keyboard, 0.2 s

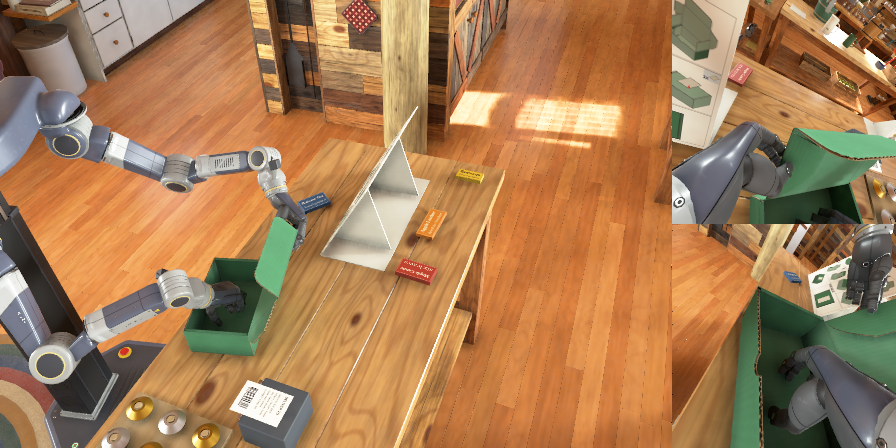R -377 1150 981, 0 100 -1, 63 0 77, 47, tips 15 17 124, 24 81 126, 7 77 126, -10 40 66, -22 39 60. L -220 1014 1077, -32 50 -81, -91 -41 10, 0, tips 18 -45 120, 21 -58 124, 3 -56 123, -10 -43 56, -22 -42 51. Base. Camera 1169, -6 66 75, 100 9 0

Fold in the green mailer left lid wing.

R> x1
